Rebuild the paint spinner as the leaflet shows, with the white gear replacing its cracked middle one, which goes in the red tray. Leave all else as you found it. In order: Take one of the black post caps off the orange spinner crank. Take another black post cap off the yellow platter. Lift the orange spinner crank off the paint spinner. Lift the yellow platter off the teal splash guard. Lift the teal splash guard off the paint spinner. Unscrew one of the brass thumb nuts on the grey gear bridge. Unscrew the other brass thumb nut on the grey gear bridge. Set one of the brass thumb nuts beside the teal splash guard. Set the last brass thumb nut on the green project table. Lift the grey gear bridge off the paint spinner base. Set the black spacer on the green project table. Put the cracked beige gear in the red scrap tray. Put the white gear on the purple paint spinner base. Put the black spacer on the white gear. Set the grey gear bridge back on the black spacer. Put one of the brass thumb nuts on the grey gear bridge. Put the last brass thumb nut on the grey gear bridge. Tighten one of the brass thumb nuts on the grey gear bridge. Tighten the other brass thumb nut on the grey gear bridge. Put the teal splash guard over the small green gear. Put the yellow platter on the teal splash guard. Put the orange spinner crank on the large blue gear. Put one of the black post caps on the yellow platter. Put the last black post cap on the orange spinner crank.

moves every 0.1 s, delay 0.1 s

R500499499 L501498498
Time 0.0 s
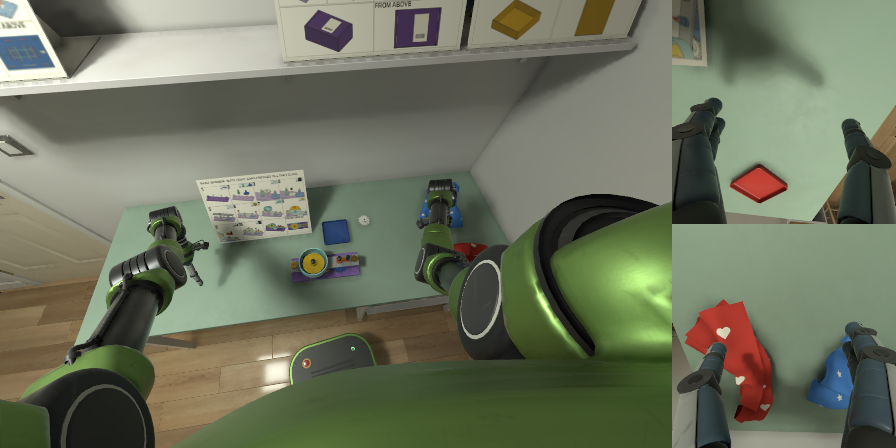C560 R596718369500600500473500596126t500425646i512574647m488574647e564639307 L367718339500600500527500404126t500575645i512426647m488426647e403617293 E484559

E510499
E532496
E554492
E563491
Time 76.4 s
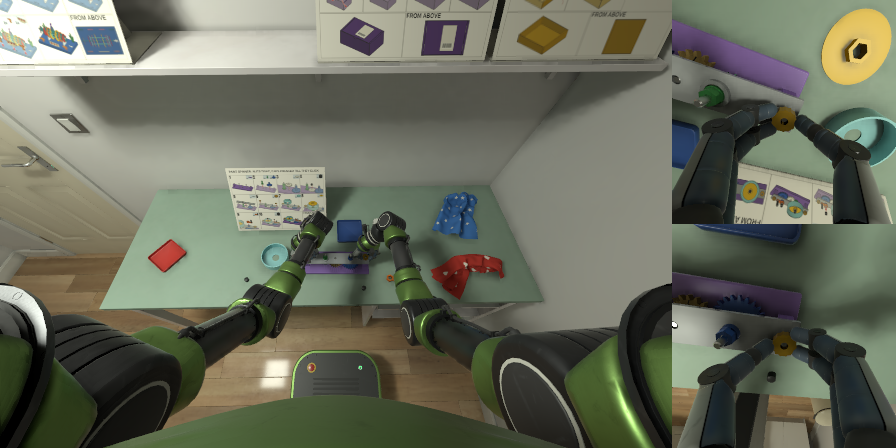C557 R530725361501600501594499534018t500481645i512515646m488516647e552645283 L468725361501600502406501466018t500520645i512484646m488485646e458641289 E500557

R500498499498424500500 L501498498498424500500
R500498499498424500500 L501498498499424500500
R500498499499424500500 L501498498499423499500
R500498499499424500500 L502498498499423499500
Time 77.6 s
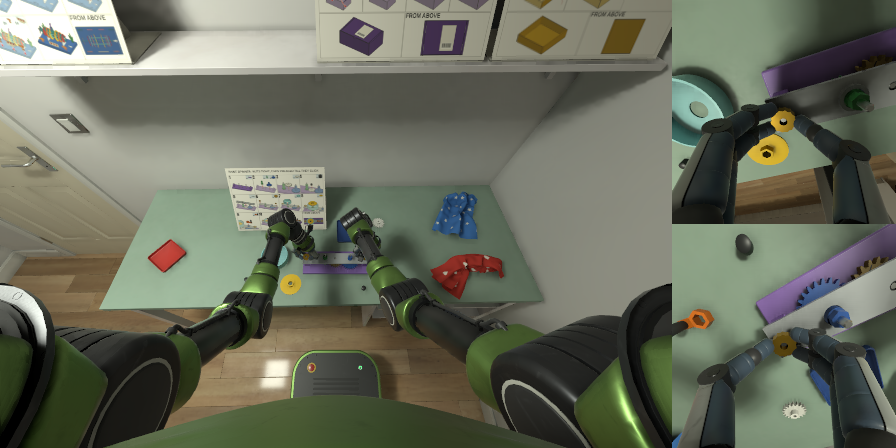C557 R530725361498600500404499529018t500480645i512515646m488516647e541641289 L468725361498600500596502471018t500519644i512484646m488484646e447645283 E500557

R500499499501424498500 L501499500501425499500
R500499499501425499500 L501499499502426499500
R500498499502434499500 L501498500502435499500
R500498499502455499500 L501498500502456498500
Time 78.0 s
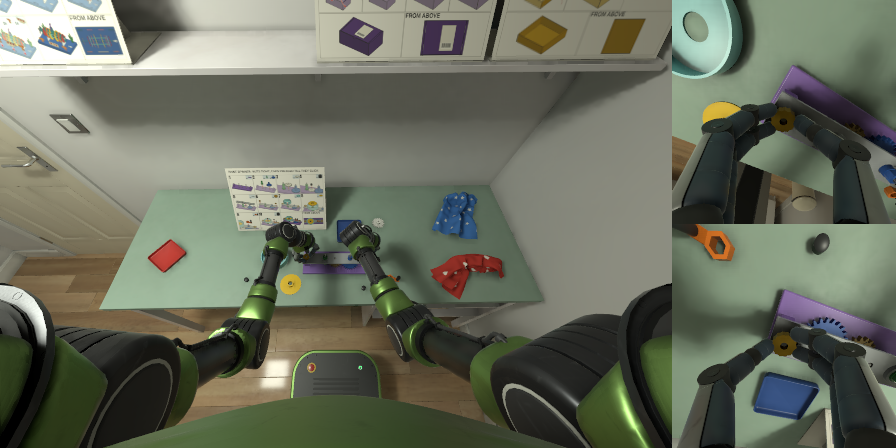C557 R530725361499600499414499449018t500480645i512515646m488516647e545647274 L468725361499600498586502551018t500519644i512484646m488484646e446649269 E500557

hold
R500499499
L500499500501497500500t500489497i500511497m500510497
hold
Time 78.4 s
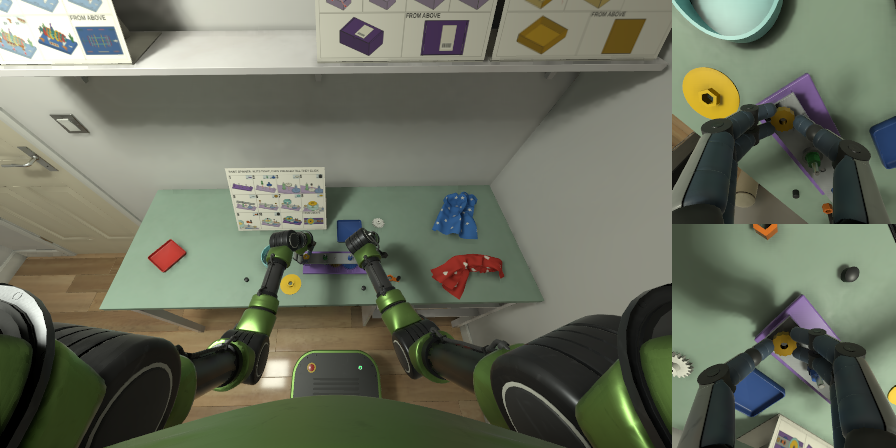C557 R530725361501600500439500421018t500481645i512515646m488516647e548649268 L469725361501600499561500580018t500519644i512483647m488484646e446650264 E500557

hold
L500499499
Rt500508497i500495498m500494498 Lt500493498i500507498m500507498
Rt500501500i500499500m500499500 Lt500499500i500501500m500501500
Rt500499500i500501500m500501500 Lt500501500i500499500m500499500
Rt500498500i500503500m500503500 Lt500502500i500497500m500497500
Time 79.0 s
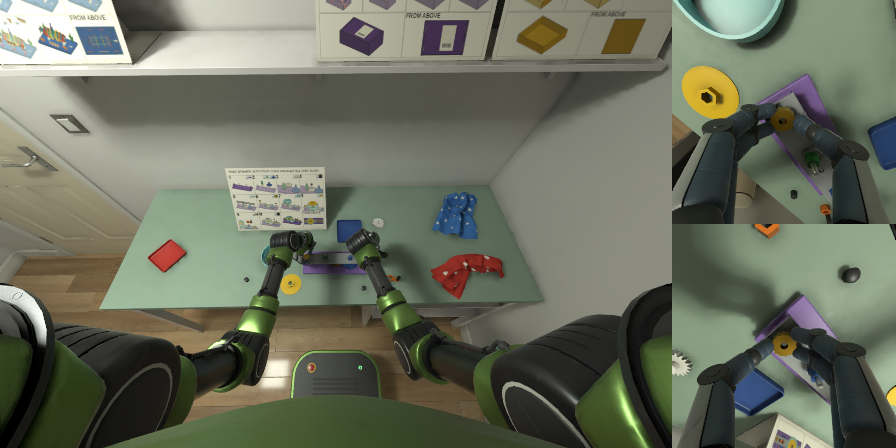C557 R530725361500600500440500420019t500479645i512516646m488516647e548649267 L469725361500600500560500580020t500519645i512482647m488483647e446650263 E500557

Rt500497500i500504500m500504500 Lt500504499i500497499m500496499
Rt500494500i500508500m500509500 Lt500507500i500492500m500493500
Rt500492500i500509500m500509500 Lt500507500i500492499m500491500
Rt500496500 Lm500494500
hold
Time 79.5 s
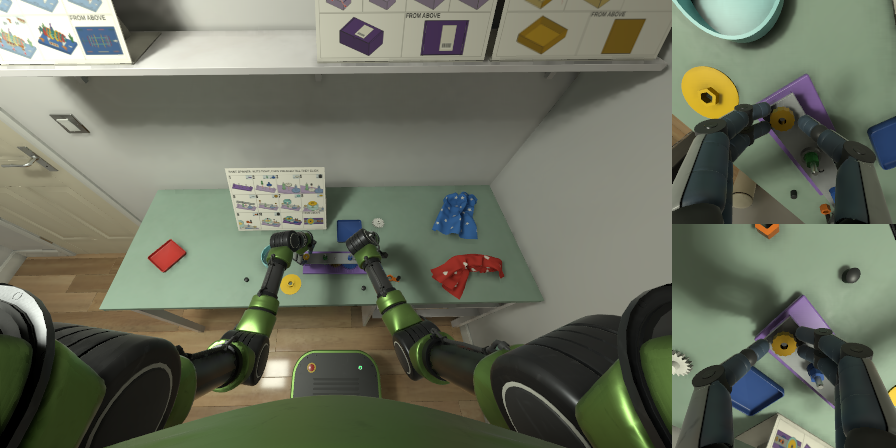C557 R530725361501600500440500420032t500474645i512523646m488524647e548649267 L469725361500600500560500580032t500526645i512476647m488477647e446650263 E500557

Li500499500m500499500
R500499499500508500500 L500499499500508500500
R500499499500528501500 L500499499500529500500
R500499500500549501500 L500499499500549501500
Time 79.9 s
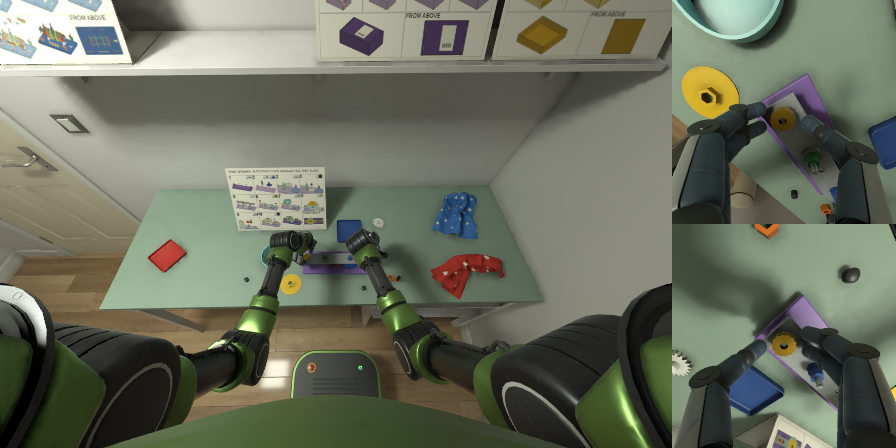C557 R530725361500600500438500421038t500472645i512527646m488527647e548649267 L469725361500600500561500579038t500528645i512473646m488473647e446650264 E500557

R500499500500564500500 L500499500500565500500
R500498501500571499500 L500498501500572499500
R500498500500574499500 L501498501500575498500
R500498500499576499500 L501498500500576498500
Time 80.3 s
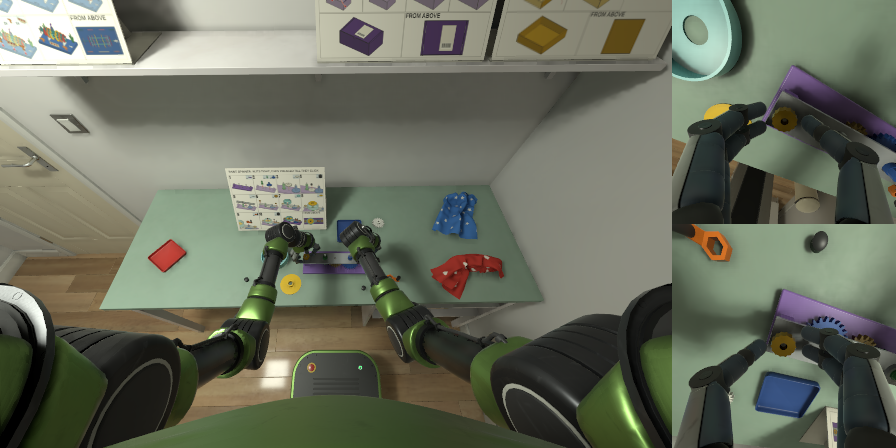C557 R530725361499600500405499469038t500472645i512527646m488527647e544646277 L468725361498600499595502531038t500528645i512473647m488473647e446649272 E500557

R501498499499576499500 L501498499499576499500
R502497499498576499500 L501497499499576500500
R502498498498576500500 L501497499499576500500
R502498498498576500500 L501497498498576500500
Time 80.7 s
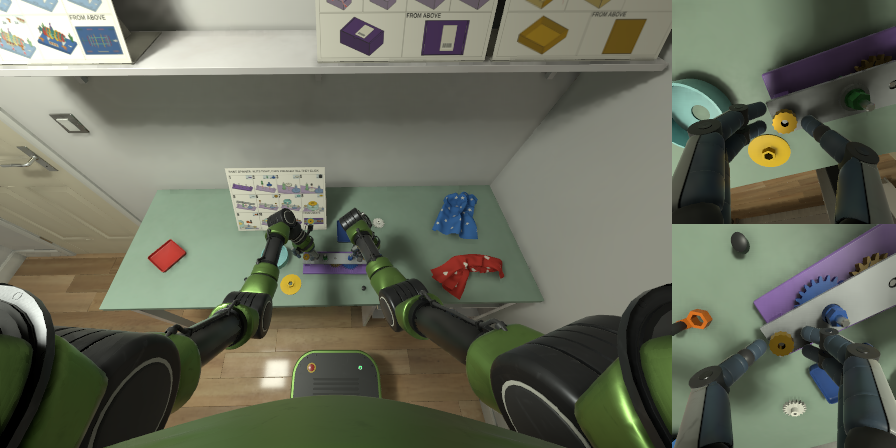C557 R530725361500600501413499550038t500472645i512527646m488527647e540640291 L468725361499600501587501450038t500528645i512473647m488473647e447643287 E500557

R502498498499576500500 L501498498498576500500
R501498498499576500500 L501498497498576501500
R501498498499576501500 L501498497499576501500
R501498498499576501500 L501498497499576501500
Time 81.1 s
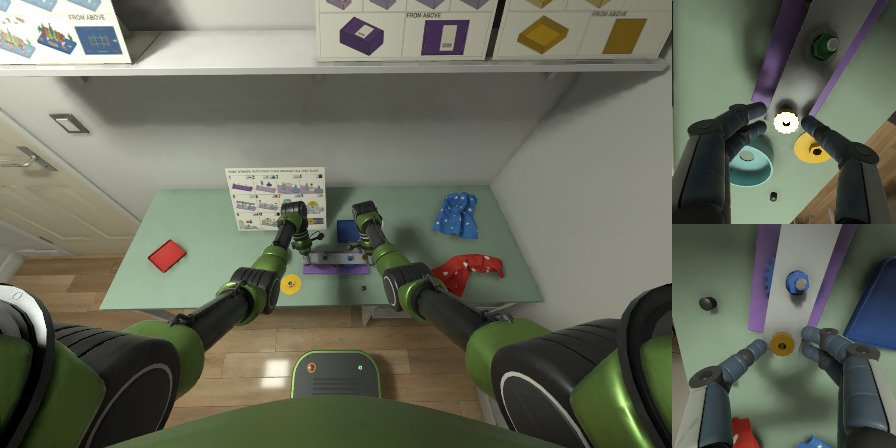C557 R530725361501600501478499598038t500472645i512527646m488527647e543635299 L468725361501600501521501402038t500528645i512473647m488473647e452637298 E500557

R501498498499576502500 L500498497499576502500
R500498498500576502500 L500498498500576502500
R500498498500576502500 L499498498500576502500
R499499498500576501500 L499499498500576501500
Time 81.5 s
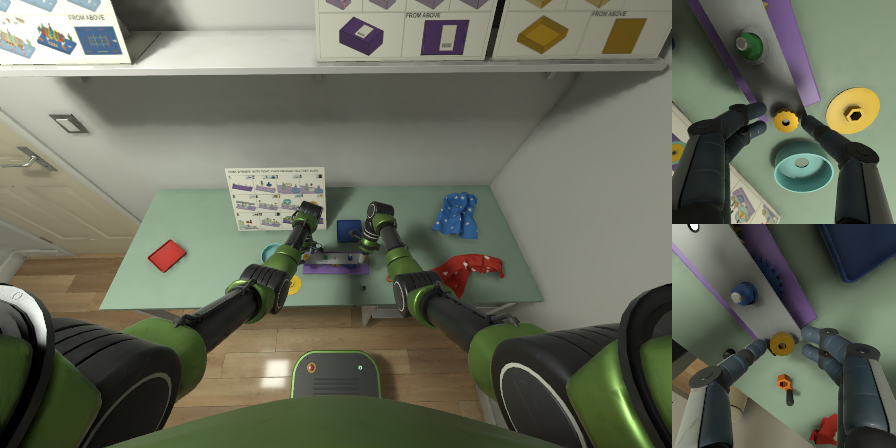C557 R530725361501600500557499582038t500472645i512527646m488527647e549639294 L468725361501600501442501418038t500528645i512473647m488473647e457637297 E500557

R499499498500576501500 L499498499500576501500
R499499498501577501500 L499499498501576501500
R499499498501577501500 L498499499501576502500
R499498499502576501500 L498499498502576501500
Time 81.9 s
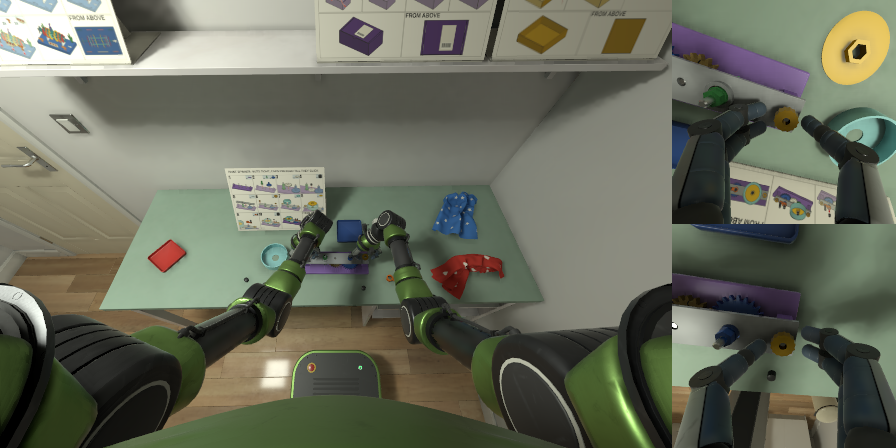C557 R530725361501600499599499513038t500472645i512527646m488527647e552646280 L468725361502600500401502487038t500528645i512473647m488473647e457643285 E500557

R499499499502575501500 L498499499502575501500
R499499500502569501500 L499499499502569501500
R498499501503548501500 L499499500502549501500
R498498502503527501500
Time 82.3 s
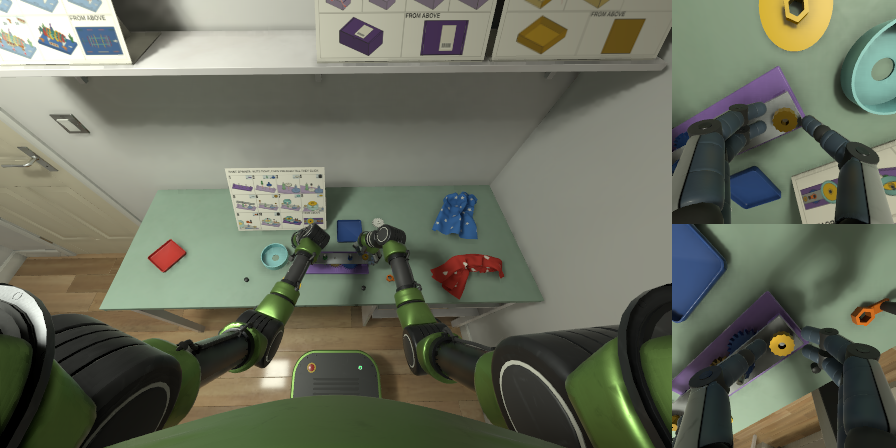C557 R530725360500600498577498436038t500472645i512527646m488527647e553650266 L468725361501600498423502564038t500528645i512473647m488473647e453648272 E500557

L500499501502511500500
hold
hold
hold
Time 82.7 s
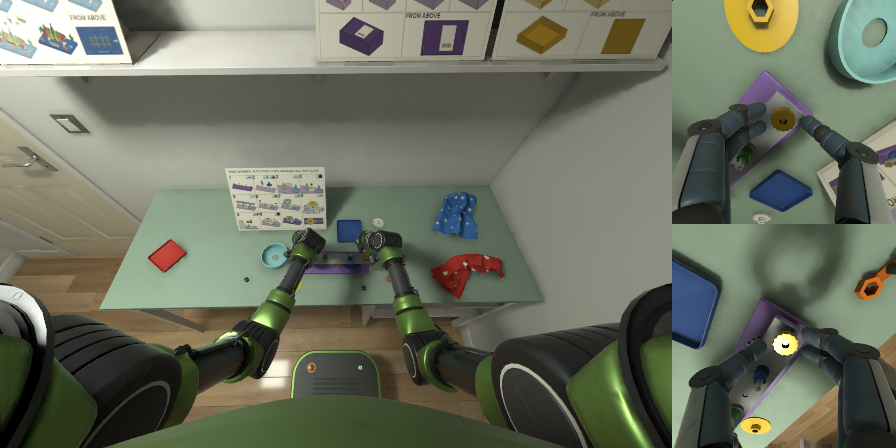C557 R530725361499600500560501420038t500472645i512527646m488527647e552650263 L468725361500600500440500580038t500528645i512473647m488473647e451649268 E500557

Rt500504500i500496500m500494499 Lt500496500i500505500m500505500
hold
Rt500504500i500496500m500495500 Lt500496500i500505500m500505500
Rt500504500i500496500m500496500 Lt500496500i500505500m500505500
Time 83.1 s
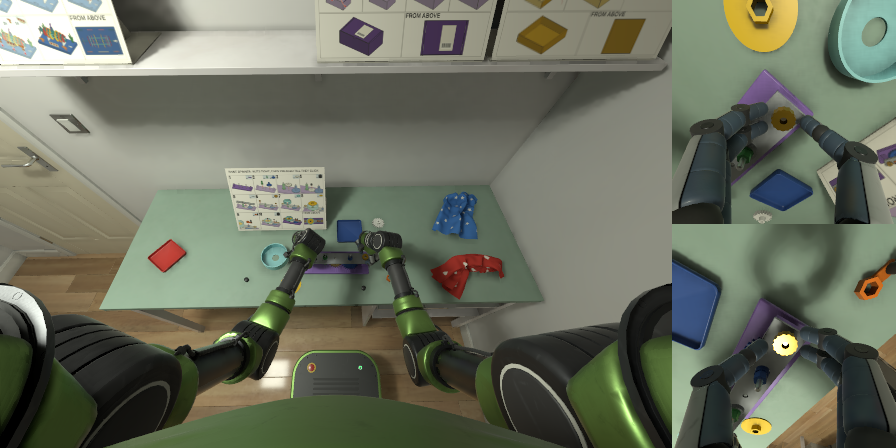C557 R530725361499600500560501420032t500475645i512525646m488524646e552650263 L468725361500600500440500580032t500525645i512476647m488476647e451649267 E500557

Rt500504500i500496500m500496500 Lt500496500i500505500m500505500
Rt500504500i500496500m500495500 Lt500496500i500505500m500505500
Rt500504500i500496500m500496500 Lt500496500i500505500m500505500
Rt500504500i500496500m500496500 Lt500501500i500505500m500505500
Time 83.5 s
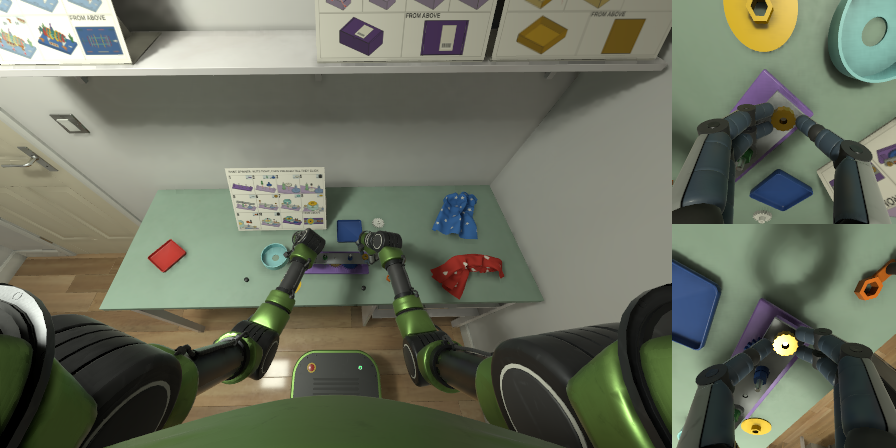C557 R530725361499600500560501420024t500479645i512520646m488519646e552650263 L468725361500600500440500580023t500521645i512481647m488482647e451649267 E500557

Rt500499500i500496500m500501500 Lt500499500i500501500m500501500
Rt500501500i500499500m500499500 Lt500495498i500504498m500504498
Rt500506498i500496499m500495499 Lt500489496i500507497m500507497
Rt500512496i500494497m500491497 Lt500486495i500510496m500509496
R500499499500495500500t500510497i500494498m500493498 L499499499500495500500
R500499498500476499500i500493498m500492498 L500499498500476500500t500488496
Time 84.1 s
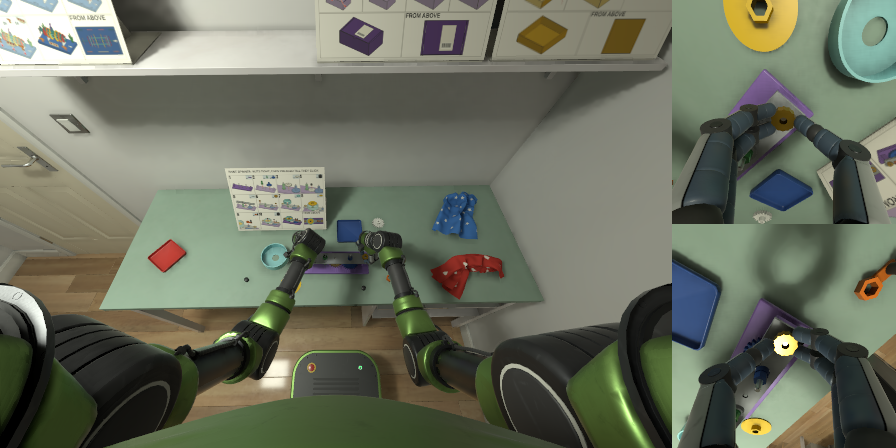C557 R530725361499600500560501420019t500481645i512518646m488518647e552650263 L468725361500600500440500580018t500519644i512483646m488484646e451649267 E500557

R500499498500454499500 L500499498500455500500t500489496
R500499498500438500500t500510497 L500499498500439500500t500491497i500508497m500507498
R500499498500430501500t500512496m500492497 L500499498500431500500t500492497i500506498m500505498
R500499498500428502500t500513495i500492497m500491497 L500498498500428500500t500490497i500507498m500506498
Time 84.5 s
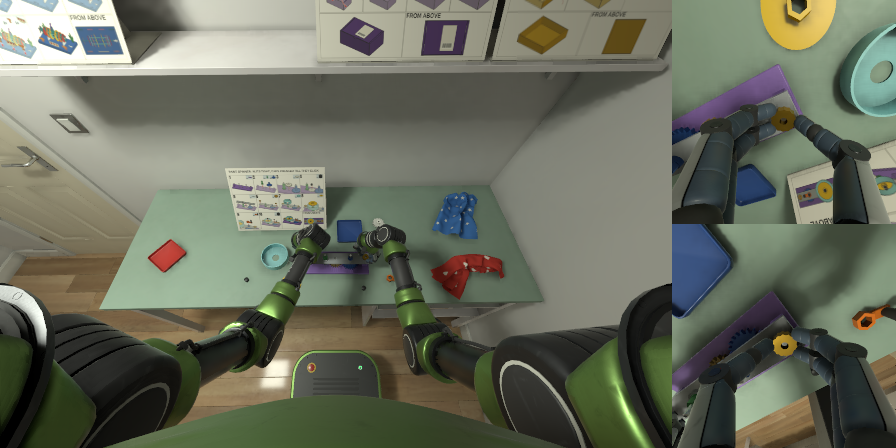C557 R530725361501600500590499456019t500481645i512517646m488517647e553650268 L468725361501600500410501545018t500519645i512483646m488485646e454648273 E500557

R500499498500427501500 L500498497499427501500t500489496i500508497m500507497
R500499498499427501500 L500498497499427501500t500488496i500509497m500508498
R501498498499427501500 L501498498499427501500
R501498498499427501500 L501498498499427500500
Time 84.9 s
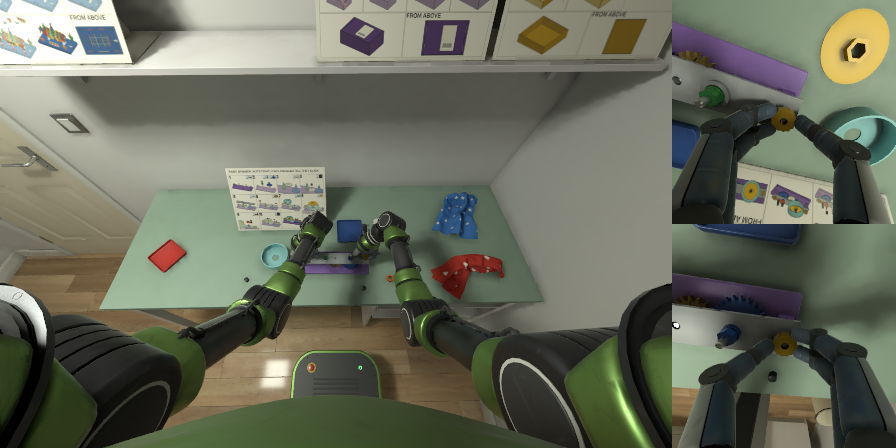C557 R530725361501600501594499533018t500481645i512516646m488516647e553646281 L468725361501600502406501467018t500520645i512483646m488485646e458642286 E500557

R501498498499427501500 L501498498498427500500
R501498499499427500500 L502498498498427499500
R501498499498427499500 L502498498498427499500
R501498499498427499500 L502498498499427499500
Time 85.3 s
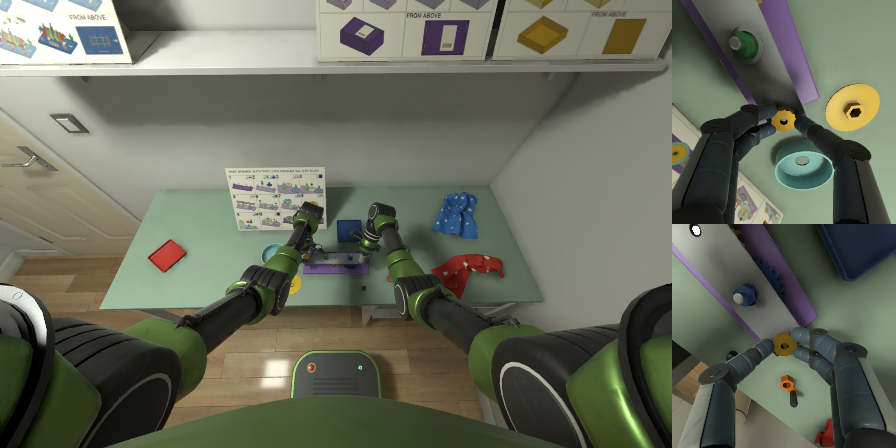C557 R530725360500600501543499590018t500481645i512516646m488516647e549639294 L468725361500600501458501409018t500520645i512484646m488485646e458637297 E500557

R501498499499427499500 L502498499499427499500
R501498499499427499500 L502498499499427499500
R501498499500426499500 L502498499500427499500
R501498500500426499500 L502498500500427499500
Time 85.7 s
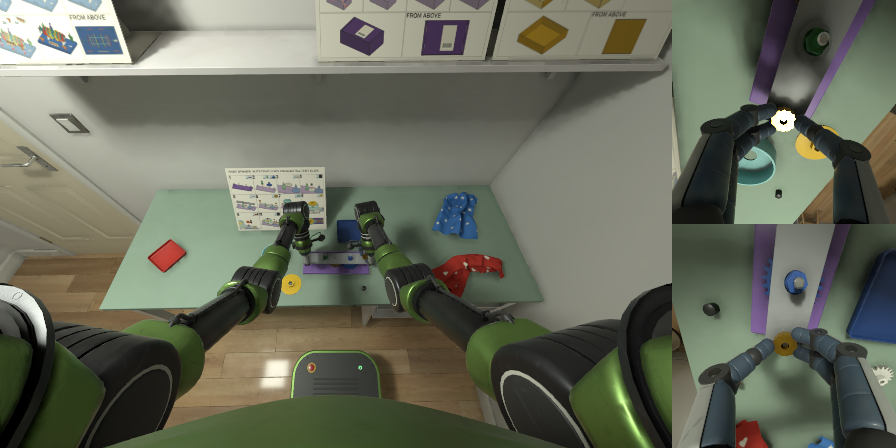C557 R530725360499600500465499594018t500481645i512516646m488516647e544636299 L468725361499600500535501406018t500520645i512484646m488485646e452637297 E500557

R501498500500426499500 L502498500500427499500
R501498500500427499500 L502498500500427498500
R501498500500427498500 L502498500501427498500
R501498500501427498500 L501498500501427499500
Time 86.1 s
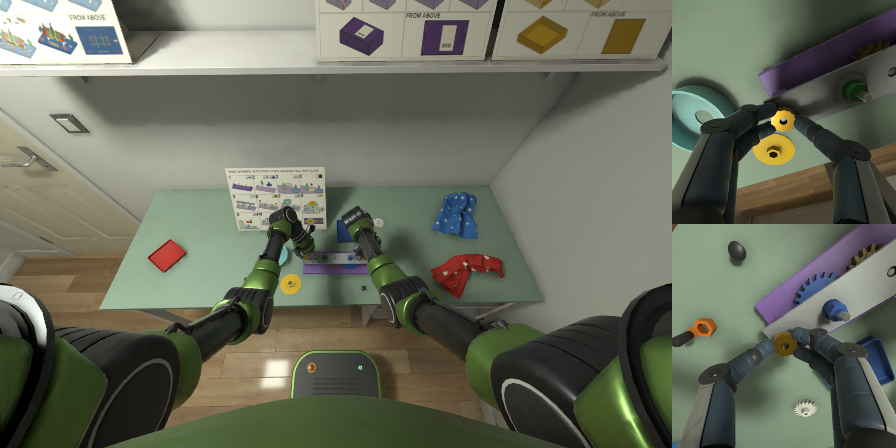C557 R531725361499600500409499540018t500481645i512516646m488517647e541640291 L469725361499600499592501460018t500519645i512483646m488484647e448643287 E500557

R500498500501426499500 L501498500501427499500
R500498500501426499500 L501498500501427499500
R500498500501427499500 L500498500501428499500
R500498500502430499500 L500498500501431499500
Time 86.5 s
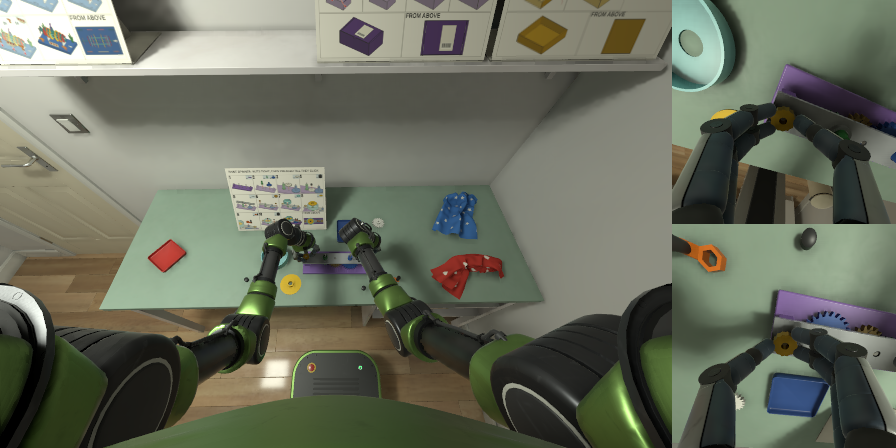C557 R530725361499600499407499462018t500481645i512516646m488517647e543646278 L468725361499600498592502538018t500519644i512483646m488484647e446648273 E500557

R500498500502434500500 L500498500502435500500
R500498500502451500500 L501498500502451499500
R500498500502470500500 L501498500
Rm500490496
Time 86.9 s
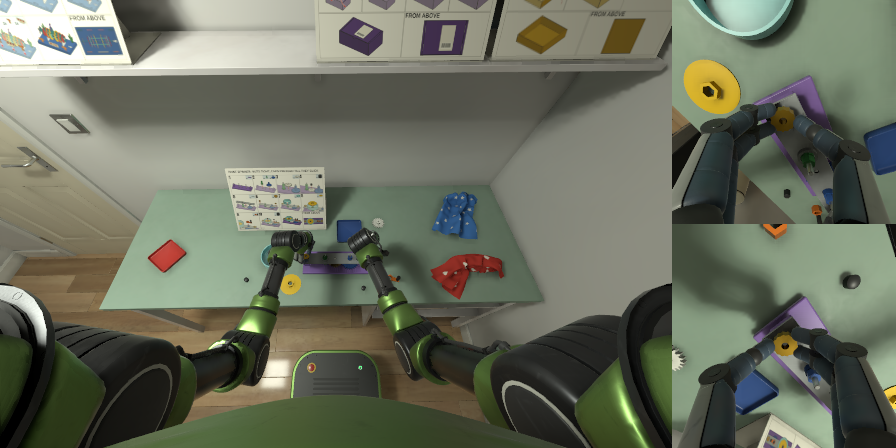C557 R530724361500600499450499414018t500481645i512516646m488517647e548650267 L468724361500600499550501587018t500519644i512483646m488484647e446650263 E500557

L500499500501496500500t500491498i500508498m500507497
R500499499
R500499499501500500500 Lt500491497
Lt500493498i500507498m500506498
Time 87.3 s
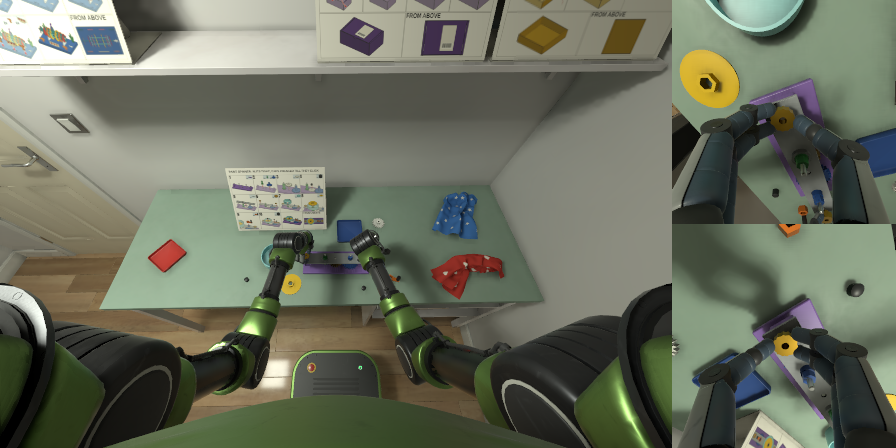C557 R531724361500600500456500410018t500482645i512517646m488517647e549650265 L469724361501600500544500590018t500519645i512482647m488484646e447651262 E500557

hold
L500499499
R500496499 L500495499i500507497
R500492499 L499489498
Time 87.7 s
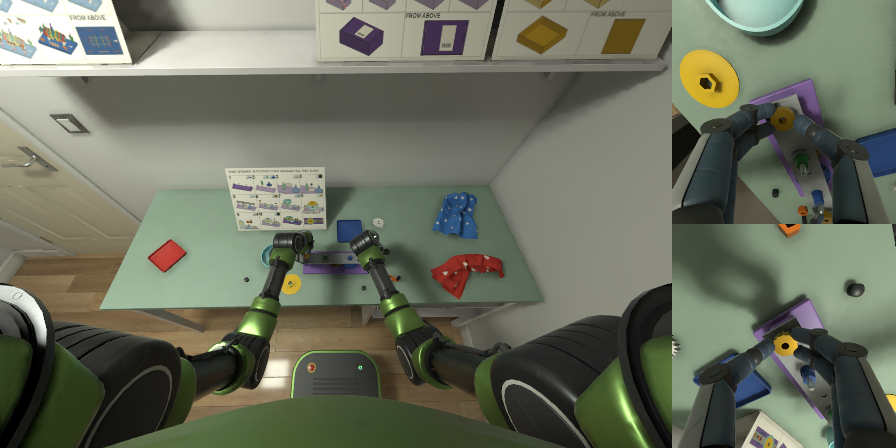C557 R530724361500600500456501410018t500482645i512517646m488517647e549650265 L469724361501600500544500590019t500519645i512482647m488484646e447651262 E500557

R500490499 L490484493
R501490499 L477481485
R507488502 L463489476
R516485507 L452501470
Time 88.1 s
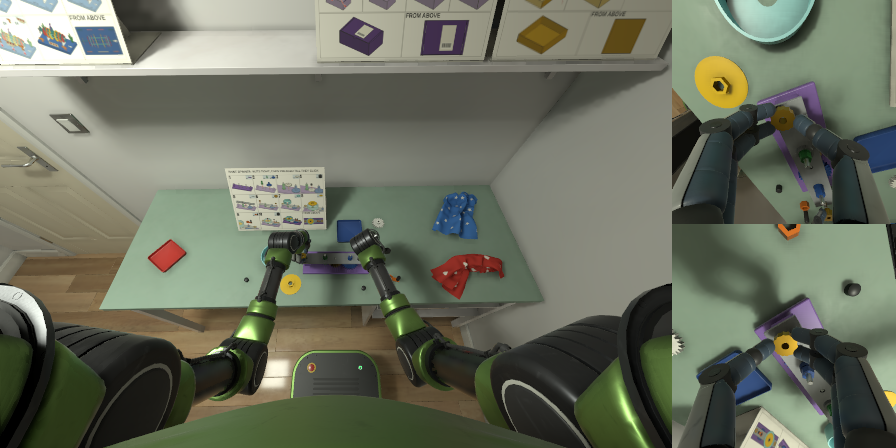C557 R530722361500600500456501410018t500482645i512517646m488517647e549650264 L464720359501600500544500590019t500519645i512482646m488484646e446651259 E500557

R529490514 L447513467
R540500520 L445520466
R545514523 L446524466
R545527522 L446526467t500492497
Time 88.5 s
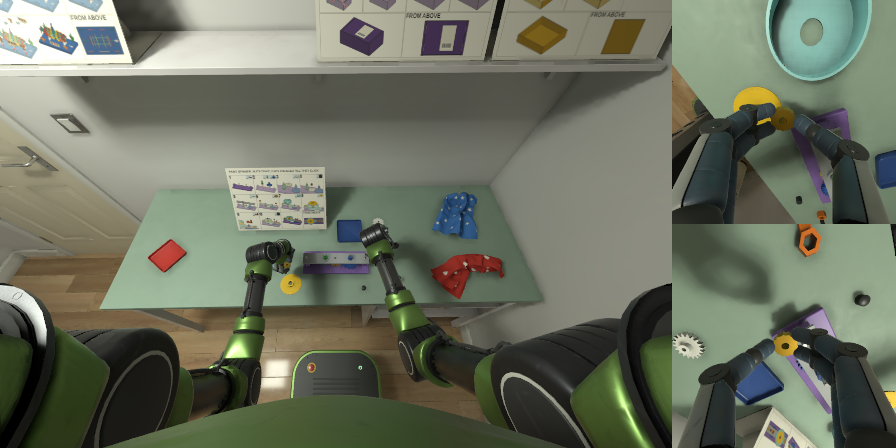C557 R540720366500600500456500410018t500482645i512517646m488517647e550650266 L448723350501600500544500590019t500519645i512482646m488484646e444652250 E500557

R542536520 L446526466i500508498m500507498
R539540518 L446525467
R529531513 L459519474t500491497m500508497
R518518507 L476512484t500490496i500510496m500509496
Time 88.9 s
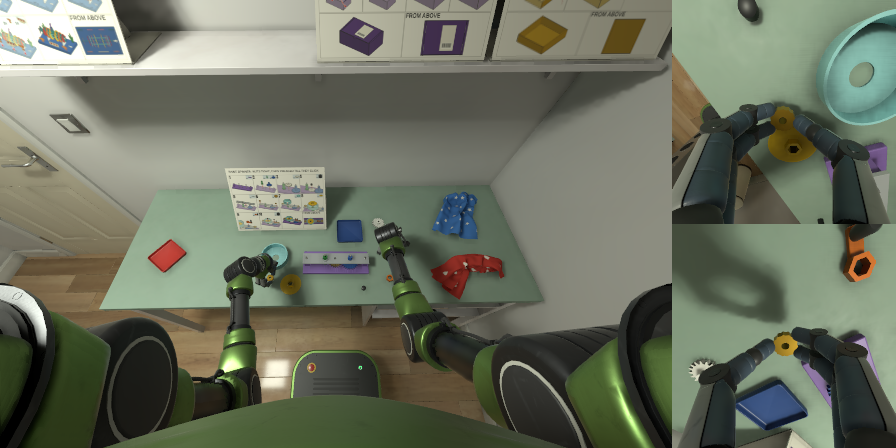C557 R553731373500600500456500410018t500482645i512517646m488517647e552648274 L431731339501600500544500590018t500519645i512482647m488484647e445652244 E500557

Lt500489496
Lt500493497i500508497m500506497
Lt500493498i500507498m500505498
hold
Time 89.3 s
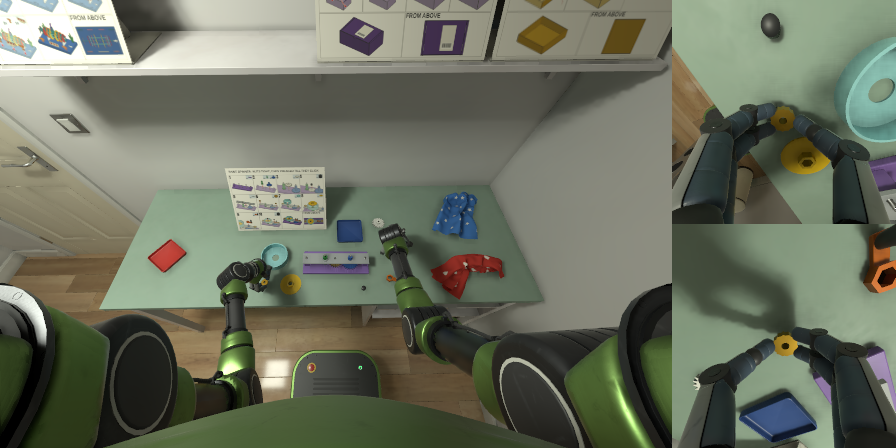C557 R556734374500600500456500410018t500482645i512517646m488517647e553647277 L427734337501600500544500590018t500519645i512483646m488484646e446652243 E500557

R500500499 Li500506498
R499506499 L500505499
R499512500 L500512499
R499515500 L500516499
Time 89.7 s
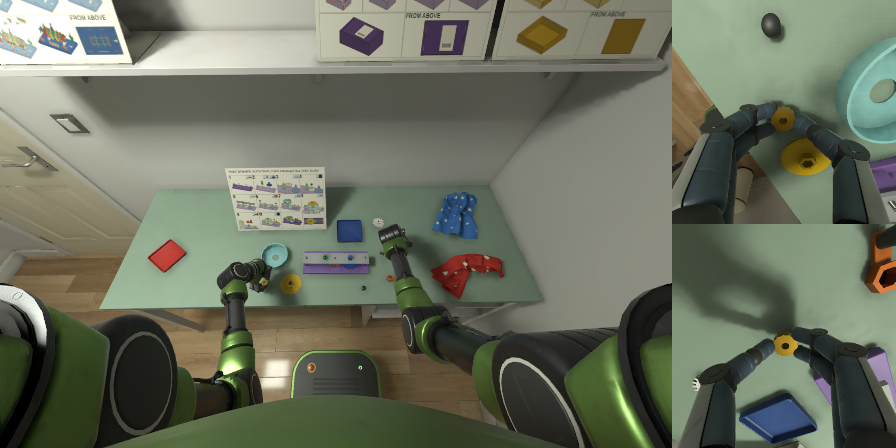C557 R556735374500600500456501410018t500482645i512517646m488517647e553647278 L427735337501600500544500590019t500519645i512483646m488484646e446652243 E500557

R499514500 L500514499
L500509499
R500504499
hold
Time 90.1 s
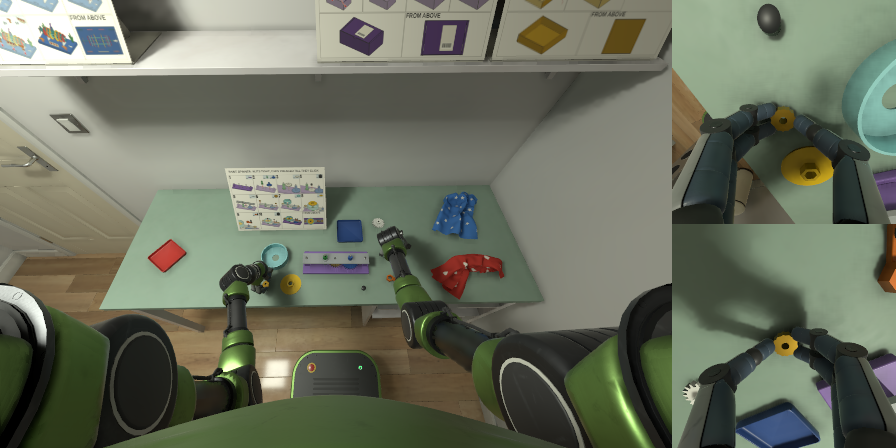C557 R556739374500600500456500410018t500482645i512517646m488517647e553646280 L427739336501600500544500590019t500519645i512483646m488484646e446652244 E500557

hold
hold
Rt500507498i500495499m500493498 Lt500495499i500504499m500503500
Rt500501500i500499500m500499500 Lt500499500i500501500m500501500
